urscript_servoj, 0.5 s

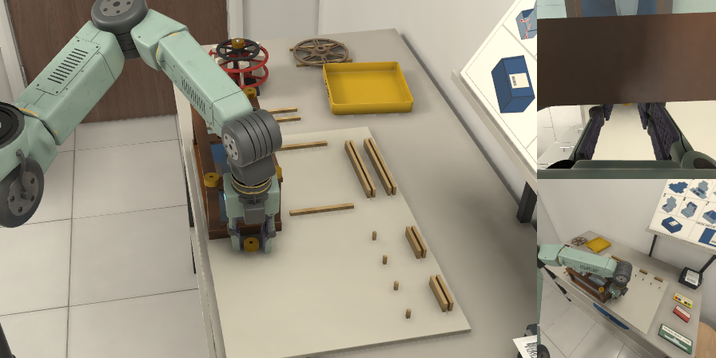R joints -56 108 87 125 78 91 -156, 613 -17 33, 1 17 -98, 100 -6 0, 38. Torso joints 565. Base. Camera 458 -913 891, 16 76 -62, 98 -20 0
servoj([-0.9696, 1.8829, 1.5230, 2.1827, 1.3636, 1.5884, -2.7149])
rq_move(174)
set_torso([0.565])
set_base([0.000, 0.000, 0.0000])

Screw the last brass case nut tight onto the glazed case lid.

servoj([-0.9652, 1.8828, 1.5256, 2.1756, 1.3573, 1.5930, -2.7104])
rq_move(255)
